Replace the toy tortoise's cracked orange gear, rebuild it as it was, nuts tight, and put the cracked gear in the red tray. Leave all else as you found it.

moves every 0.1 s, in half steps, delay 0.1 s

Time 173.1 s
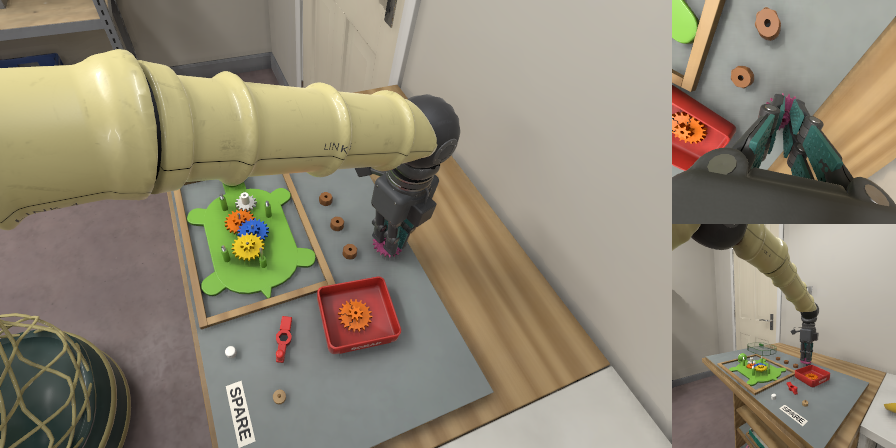C554 R530630344500600500579500562010e435532282

R445428487500504500500e459434468
R418444480500504500500e445420463
R402464476500504502500e440418460
R396482476498504502500e439426462
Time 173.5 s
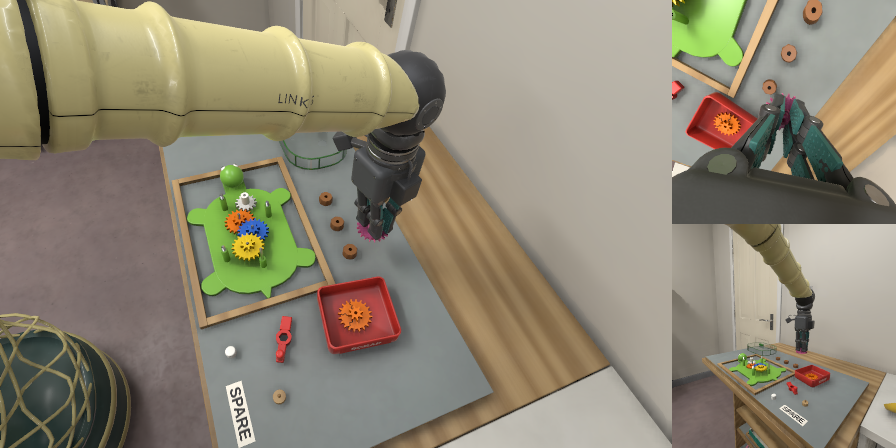C554 R519616342501600501581499559010e425518276

R394494476498506502500
R392498473500506502500
R392498473500504502500
R398502476500504502500e443452468
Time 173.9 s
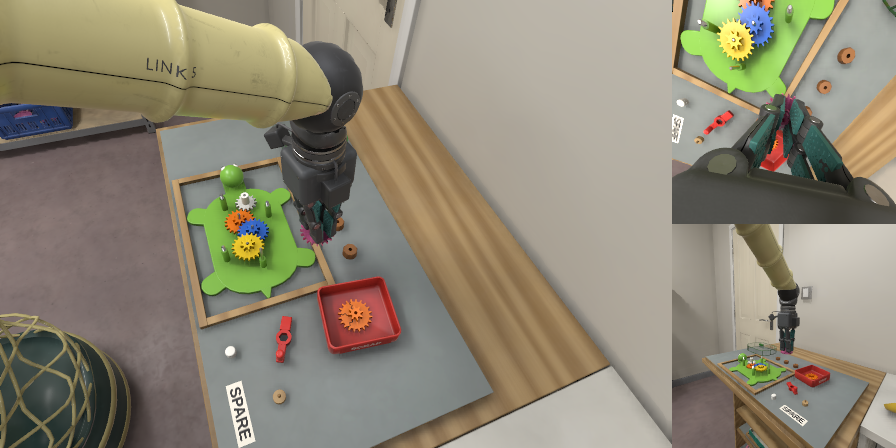C554 R496613336501600500583499556010e411502268

R419516482500504502500
R445526489
R470520495500502502500
R490508499
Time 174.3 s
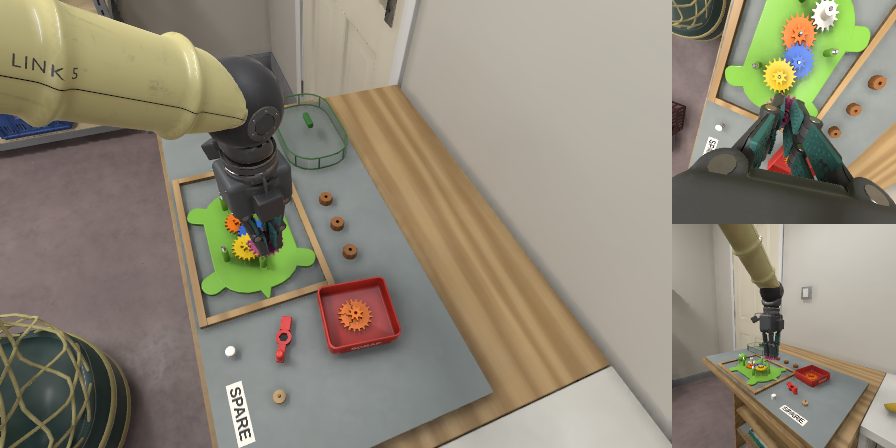C554 R480615332501600500584499554010e401494264

hold
hold
hold
hold
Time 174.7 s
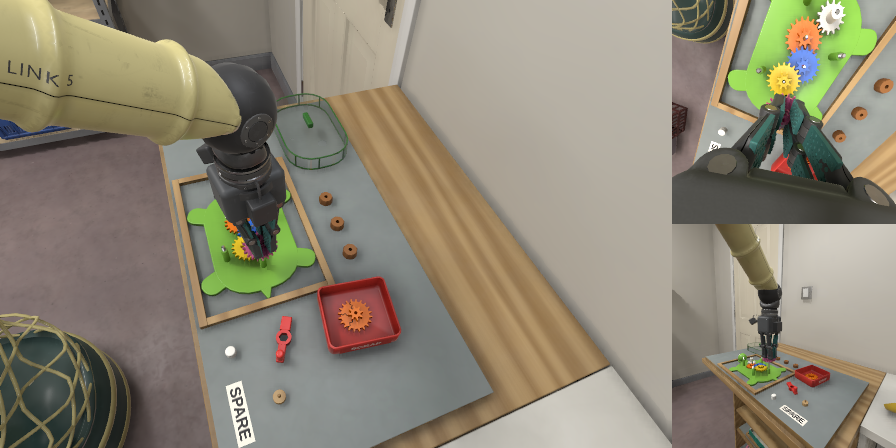C554 R478617332500600500585500553010e401494264

hold
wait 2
R500504500500504500500
R500508500500508500500
R500510500
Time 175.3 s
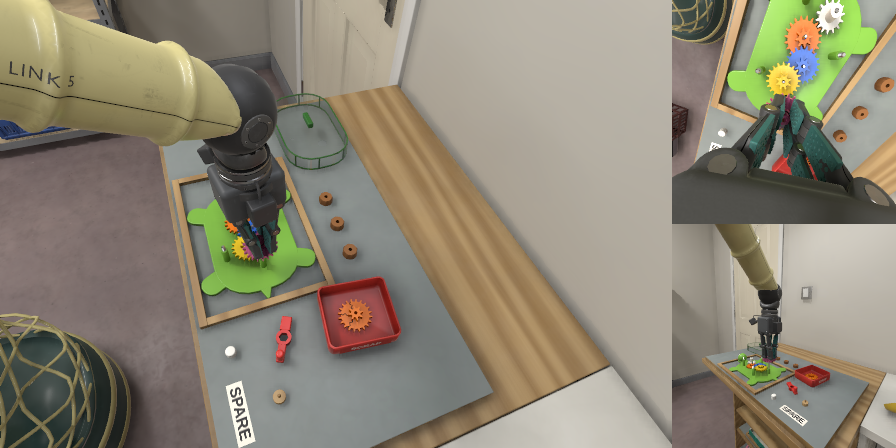C554 R478618332500600500586500552010e401494265

R498508500
R498508500
R500508500
hold
